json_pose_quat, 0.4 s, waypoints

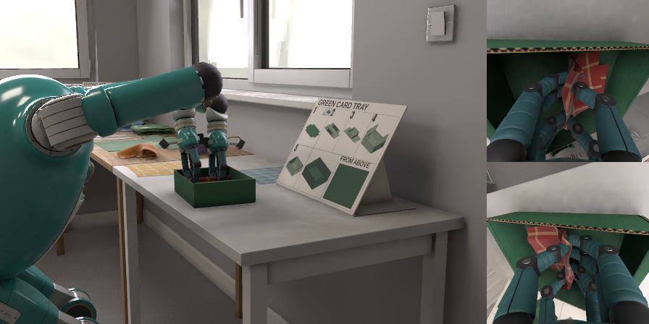R 457 16 46, 6 -36 -93, 2 93 -36, 0, tips 0 -6 143, 12 6 145, -12 6 145. L 528 11 34, -8 -36 -93, -3 -93 36, 0, tips 0 7 147, 12 -4 148, -12 -6 147. Base. Camera 9 -1485 365, 36 92 -17, 93 -37 -1
{"right": {"position": [0.457, 0.016, 0.046], "rotation": [0.030, 0.003, 0.982, -0.185], "gripper": 0.000, "thumb": [0.000, -0.006, 0.143], "index": [0.012, 0.006, 0.145], "middle": [-0.012, 0.006, 0.145]}, "left": {"position": [0.528, 0.011, 0.034], "rotation": [0.185, 0.982, -0.021, -0.037], "gripper": 0.000, "thumb": [0.000, 0.007, 0.147], "index": [0.012, -0.004, 0.148], "middle": [-0.012, -0.006, 0.147]}, "base": [0.000, 0.000, 0.000]}

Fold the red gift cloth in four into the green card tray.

{"right": {"position": [0.457, 0.018, 0.050], "gripper": 0.030, "thumb": [0.000, -0.024, 0.146], "index": [0.012, 0.022, 0.147], "middle": [-0.012, 0.022, 0.147]}, "left": {"position": [0.529, 0.012, 0.038], "gripper": 0.032, "thumb": [0.000, 0.025, 0.145], "index": [0.012, -0.023, 0.146], "middle": [-0.012, -0.023, 0.146]}}
